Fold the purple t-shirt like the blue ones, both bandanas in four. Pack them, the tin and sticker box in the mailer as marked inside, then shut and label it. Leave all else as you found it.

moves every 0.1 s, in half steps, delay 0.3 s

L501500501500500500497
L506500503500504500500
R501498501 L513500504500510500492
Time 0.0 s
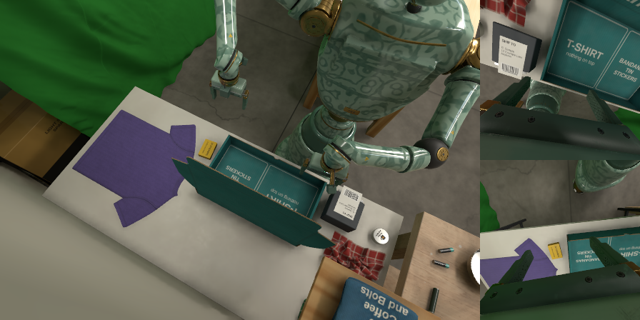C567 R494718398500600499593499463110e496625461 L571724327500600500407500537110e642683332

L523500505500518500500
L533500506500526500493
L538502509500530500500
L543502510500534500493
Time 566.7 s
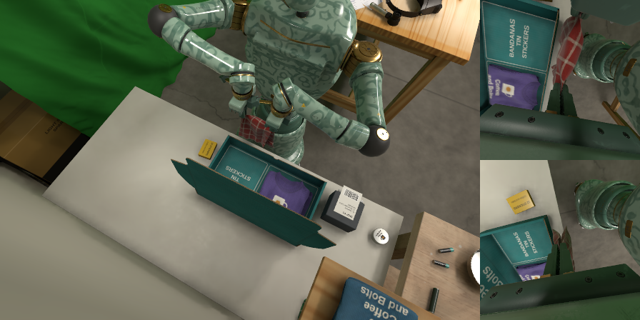C567 R508724389504600497547500588003e444654426 L534724375495600502547500588003e600682340

R501536501 L500536500
R497536494 L497536494
R494536492 L497536492499500499500
R493528490 L494528489
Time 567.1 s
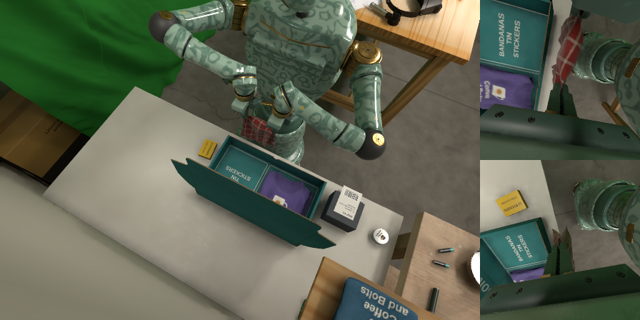C567 R509732392505600498547500588003e444659424 L536732377495600502547500588003e601688340

R491520486 L493518485
R487512479 L490512479
R485508472 L485508472
R482506466 L482506466e499516504
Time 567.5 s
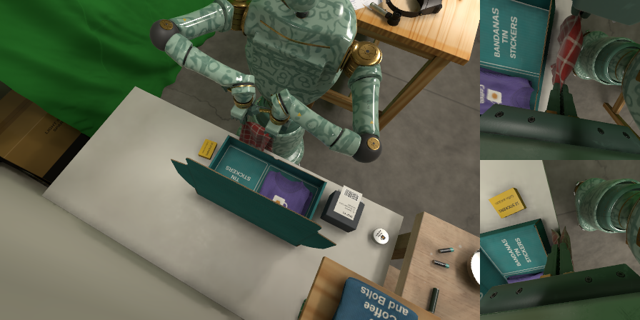C567 R508738390505600498547500588003e443663423 L535738376496600502547500588003e601692340

R481506465 L482506464
R479506467 L482506466
R481508468 L482508466
R482510469 L484510468
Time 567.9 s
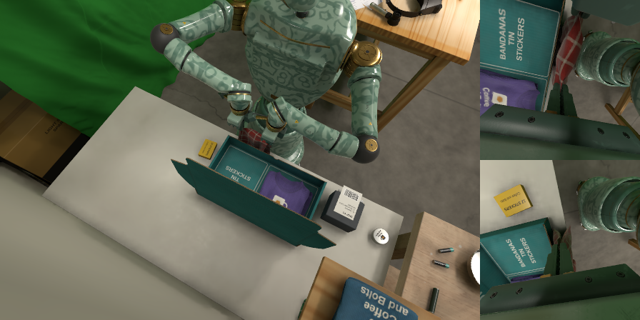C567 R505741384505600498547500588003e443666422 L531741370496600502547500588003e601695341

R484512471 L485512469
R484514471 L485514472
R485516472 L485516472
R484516474 L485516472
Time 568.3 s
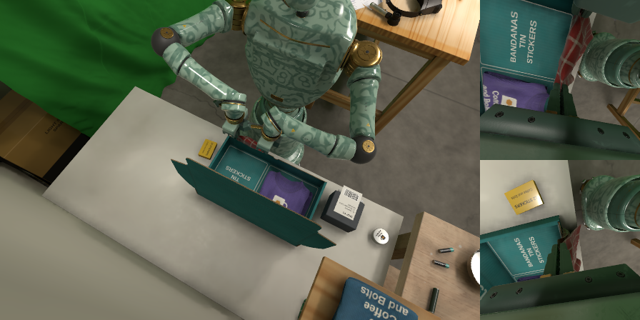C567 R500743375505600498547500588003e443670421 L527743361496600502547500588004e599698342

R485518475 L487518473
R485518475 L487518473
R487520476 L488520475
R487522476 L490522476
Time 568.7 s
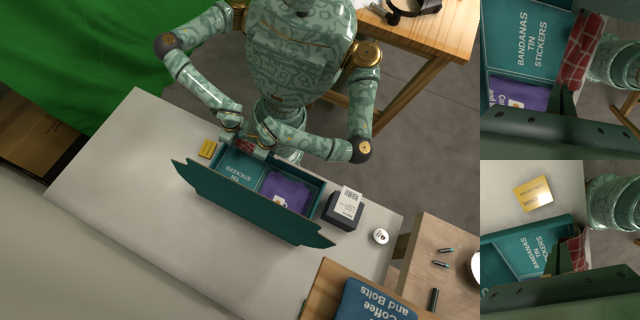C567 R497747369505600498547500588003e444674419 L523747355496600502547500588004e597701343

R487524476 L488524478e490524507
R488524478 L488524478
R488526478 L490526476
R487526479 L490526479
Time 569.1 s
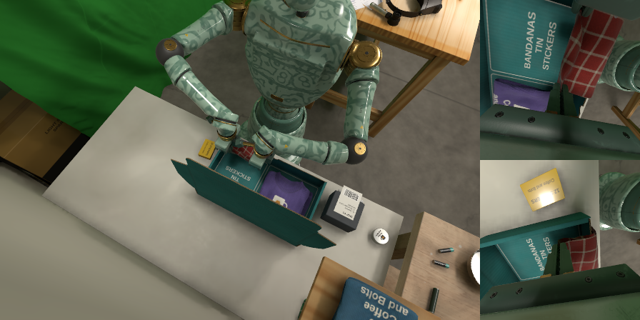C567 R494752363505600498547500588003e446678417 L520752349496600502547500588004e595705344

R488526480 L490526479
R490526482 L490526479
R490528482 L491528480
R490528482 L490528482
